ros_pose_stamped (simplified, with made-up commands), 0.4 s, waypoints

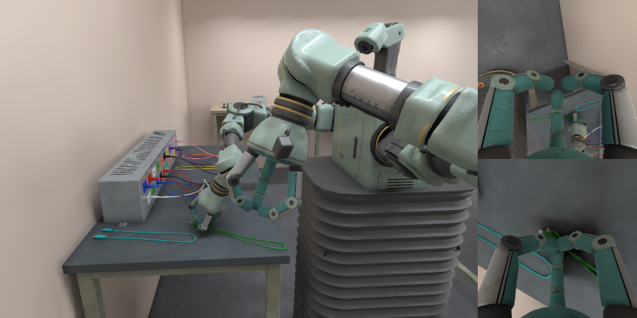R 553 -8 12, 44 -22 -87, -78 39 -49, 0, tips 0 -5 132, 7 3 132, -6 3 132. L 420 410 269, 36 13 -93, 87 32 38, 12, tips 0 14 132, 12 -7 132, -12 -7 133. Base. Camera 459 829 487, -4 -95 -30, -100 4 -2
right_pose: {position: {x: 0.5527, y: -0.0080, z: 0.0119}, orientation: {x: -0.508, y: 0.822, z: -0.218, w: 0.133}}
right_gripper: {position: 0.0000}
right_thumb: {thumb_x: 0.0000, thumb_y: -0.0055, thumb_z: 0.1316}
right_index: {index_x: 0.0066, index_y: 0.0027, index_z: 0.1321}
right_middle: {middle_x: -0.0064, middle_y: 0.0032, middle_z: 0.1319}
left_pose: {position: {x: 0.4199, y: 0.4102, z: 0.2685}, orientation: {x: 0.562, y: 0.805, z: 0.156, w: 0.112}}
left_gripper: {position: 0.0124}
left_thumb: {thumb_x: 0.0000, thumb_y: 0.0144, thumb_z: 0.1325}
left_index: {index_x: 0.0122, index_y: -0.0071, index_z: 0.1325}
left_middle: {middle_x: -0.0121, middle_y: -0.0073, middle_z: 0.1326}
base: {forward: 0.0000, left: 0.0000, turn_left: 0.000}

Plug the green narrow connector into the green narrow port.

right_pose: {position: {x: 0.5525, y: -0.0077, z: 0.0177}, orientation: {x: -0.508, y: 0.822, z: -0.218, w: 0.133}}
right_gripper: {position: 0.0171}
right_thumb: {thumb_x: 0.0000, thumb_y: 0.0114, thumb_z: 0.1171}
right_index: {index_x: -0.0173, index_y: -0.0102, index_z: 0.1076}
right_middle: {middle_x: 0.0166, middle_y: -0.0098, middle_z: 0.1076}
left_pose: {position: {x: 0.4199, y: 0.4101, z: 0.2686}, orientation: {x: 0.562, y: 0.805, z: 0.156, w: 0.112}}
left_gripper: {position: 0.0127}
left_thumb: {thumb_x: 0.0000, thumb_y: 0.0144, thumb_z: 0.1326}
left_index: {index_x: 0.0122, index_y: -0.0073, index_z: 0.1330}
left_middle: {middle_x: -0.0121, middle_y: -0.0075, middle_z: 0.1331}
base: {forward: 0.0001, left: 0.0000, turn_left: 0.000}
